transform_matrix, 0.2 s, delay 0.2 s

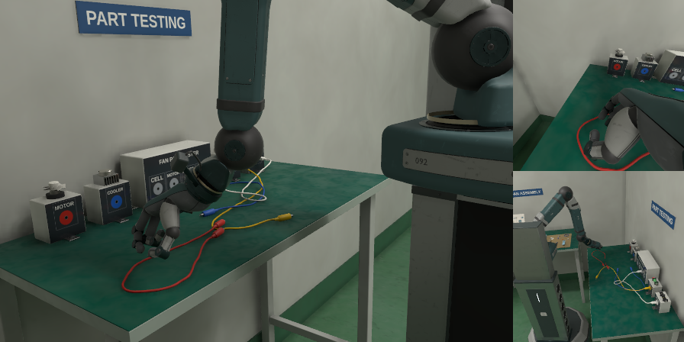R 378 -376 845, 55 5 -84, -5 -99 -9, 13, tips 17 27 106, 17 67 107, 6 44 74. Base. Camera 734 239 1148, -69 -69 -24, -70 71 -3
matrix: 0.836 -0.048 0.547 0.378 -0.090 -0.995 0.049 -0.376 0.542 -0.090 -0.836 0.845; gripper: 0.013; thumb: 0.017 0.027 0.106; index: 0.017 0.067 0.107; middle: 0.006 0.044 0.074
base: 0.000 0.000 0.000

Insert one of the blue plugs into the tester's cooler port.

matrix: 0.797 -0.135 0.589 0.335 -0.091 -0.990 -0.104 -0.414 0.597 0.029 -0.802 0.887; gripper: 0.018; thumb: 0.016 0.024 0.106; index: 0.017 0.070 0.107; middle: 0.007 0.044 0.074
